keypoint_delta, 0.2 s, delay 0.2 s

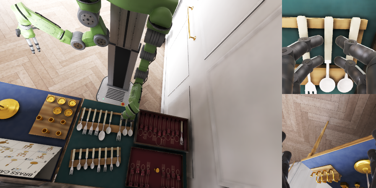R -613 839 719, -31 95 -2, 73 23 -65, 126, tips 18 -74 147, 18 74 147, -18 74 147, -18 -74 147. L 126 1057 281, 0 100 1, 100 0 -8, 18, tips 18 17 147, 18 -17 147, -18 -16 147, -18 17 146. Base. Camera 1100, 20 88 43, 97 -22 0

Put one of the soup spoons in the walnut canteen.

R500500500 L498517501496500498505500497t500499500i500500500m500500500r500500500 B500500500
